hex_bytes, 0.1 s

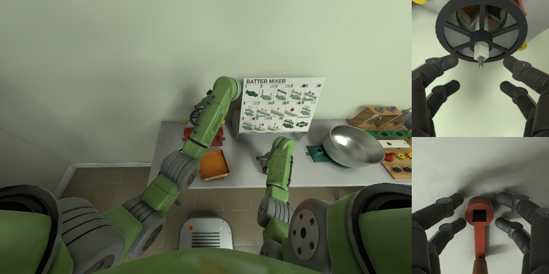R 362 787 325, 4 100 -1, 0 1 100, 39, tips 18 -27 146, 18 27 147, -18 27 147, -18 -27 147. L -3 495 526, -30 82 49, -86 0 -52, 54, tips 18 35 146, 18 -35 147, -18 -35 146, -18 35 146. Base. Head 0 55. Camera 804, 0 82 58, 100 0 0

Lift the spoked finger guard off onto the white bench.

800800800800800800B1780080080080080080080080080080080080080080080080080080092C800800800800800800800800800800800800800800800800800
